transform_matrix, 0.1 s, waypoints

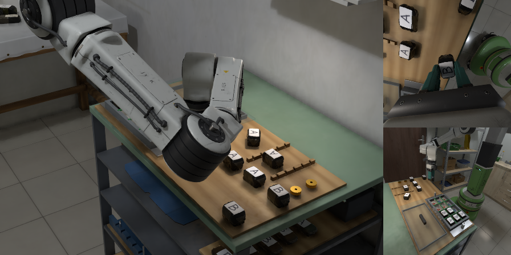R 632 -1 112, 0 0 -100, -83 -56 0, 36. Base. Camera 73 -993 871, 41 75 -52, 88 -47 1
matrix: 0.559 -0.829 0.002 0.632 -0.829 -0.559 -0.001 -0.001 0.002 -0.001 -1.000 0.112; gripper: 0.036
base: 0.000 0.000 0.000

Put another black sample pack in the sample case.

matrix: 0.784 -0.621 0.002 0.634 -0.621 -0.784 -0.002 0.044 0.003 0.001 -1.000 0.112; gripper: 0.034
